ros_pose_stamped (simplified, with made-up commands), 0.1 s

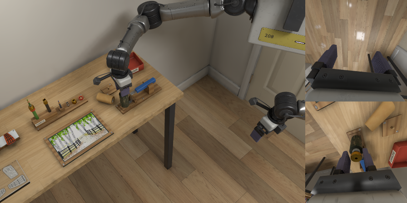R 458 -591 124, 0 0 -100, -60 -80 0, 35. L 445 14 104, 3 -16 -99, -82 56 -11, 94. Base. Camera 1200 -133 1108, -58 -25 -78, -37 93 -2
right_pose: {position: {x: 0.4578, y: -0.5910, z: 0.1241}, orientation: {x: -0.948, y: 0.319, z: -0.001, w: 0.000}}
right_gripper: {position: 0.0353}
left_pose: {position: {x: 0.4447, y: 0.0144, z: 0.1036}, orientation: {x: 0.462, y: -0.883, z: 0.076, w: 0.025}}
left_gripper: {position: 0.0940}
base: {forward: 0.0000, left: 0.0000, turn_left: 0.000}

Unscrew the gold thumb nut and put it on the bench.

right_pose: {position: {x: 0.4574, y: -0.5911, z: 0.1241}, orientation: {x: -0.845, y: 0.535, z: -0.001, w: 0.000}}
left_pose: {position: {x: 0.4447, y: 0.0143, z: 0.1036}, orientation: {x: 0.462, y: -0.883, z: 0.076, w: 0.025}}
base: {forward: 0.0000, left: -0.0001, turn_left: 0.000}
